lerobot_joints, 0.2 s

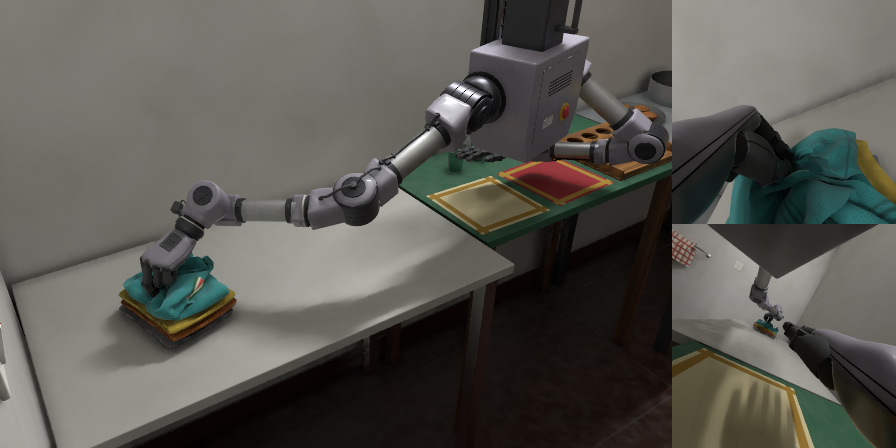R joints -61 14 141 -96 60 96, 108 -39 862, 9 60 -80, 36 72 59, 29, tips 55 104 74, 30 143 97, 5 154 102, -20 144 98, -44 122 85. L joints 12 66 54 15 -62 79, 343 915 892, 8 27 -96, 10 -96 -26, 0, tips 14 -37 125, 21 -51 126, 5 -50 126, -12 -43 56, -28 -40 51. Torso joints 349. Base. Camera -676 1438 1703, 58 -63 -52, -74 -67 -2
{"right_j1.pos": -60.5, "right_j2.pos": 13.6, "right_j3.pos": 140.7, "right_j4.pos": -96.4, "right_j5.pos": 59.9, "right_j6.pos": 96.4, "right_grip.pos": 31, "right_thumb_x.pos": 55.3, "right_thumb_y.pos": 103.9, "right_thumb_z.pos": 74.0, "right_index_x.pos": 30.2, "right_index_y.pos": 142.8, "right_index_z.pos": 97.4, "right_middle_x.pos": 5.0, "right_middle_y.pos": 153.7, "right_middle_z.pos": 102.2, "right_ring_x.pos": -20.1, "right_ring_y.pos": 144.4, "right_ring_z.pos": 97.9, "right_little_x.pos": -44.3, "right_little_y.pos": 122.0, "right_little_z.pos": 85.3, "left_j1.pos": 11.7, "left_j2.pos": 65.9, "left_j3.pos": 53.9, "left_j4.pos": 14.8, "left_j5.pos": -61.7, "left_j6.pos": 79.2, "left_grip.pos": 0, "left_thumb_x.pos": 14.1, "left_thumb_y.pos": -37.1, "left_thumb_z.pos": 125.2, "left_index_x.pos": 20.7, "left_index_y.pos": -51.1, "left_index_z.pos": 125.9, "left_middle_x.pos": 5.0, "left_middle_y.pos": -49.7, "left_middle_z.pos": 125.5, "left_ring_x.pos": -11.8, "left_ring_y.pos": -42.8, "left_ring_z.pos": 55.5, "left_little_x.pos": -27.8, "left_little_y.pos": -40.2, "left_little_z.pos": 50.8, "t1.pos": 348.6, "forward.pos": 0.0, "left.pos": 0.0, "turn_left.pos": 0.0}

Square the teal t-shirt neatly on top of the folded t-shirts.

{"right_j1.pos": -60.5, "right_j2.pos": 13.6, "right_j3.pos": 140.7, "right_j4.pos": -96.4, "right_j5.pos": 59.9, "right_j6.pos": 96.4, "right_grip.pos": 30, "right_thumb_x.pos": 55.3, "right_thumb_y.pos": 103.8, "right_thumb_z.pos": 74.1, "right_index_x.pos": 30.2, "right_index_y.pos": 142.6, "right_index_z.pos": 97.6, "right_middle_x.pos": 5.0, "right_middle_y.pos": 153.4, "right_middle_z.pos": 102.4, "right_ring_x.pos": -20.1, "right_ring_y.pos": 143.7, "right_ring_z.pos": 97.9, "right_little_x.pos": -44.3, "right_little_y.pos": 122.0, "right_little_z.pos": 85.4, "left_j1.pos": 11.8, "left_j2.pos": 66.0, "left_j3.pos": 53.8, "left_j4.pos": 14.8, "left_j5.pos": -61.7, "left_j6.pos": 79.1, "left_grip.pos": 0, "left_thumb_x.pos": 20.6, "left_thumb_y.pos": -77.0, "left_thumb_z.pos": 103.7, "left_index_x.pos": 18.8, "left_index_y.pos": -28.8, "left_index_z.pos": 115.4, "left_middle_x.pos": 5.0, "left_middle_y.pos": -32.5, "left_middle_z.pos": 114.1, "left_ring_x.pos": -11.6, "left_ring_y.pos": -42.4, "left_ring_z.pos": 55.9, "left_little_x.pos": -27.6, "left_little_y.pos": -40.3, "left_little_z.pos": 50.7, "t1.pos": 348.6, "forward.pos": 0.0, "left.pos": 0.0, "turn_left.pos": 0.0}
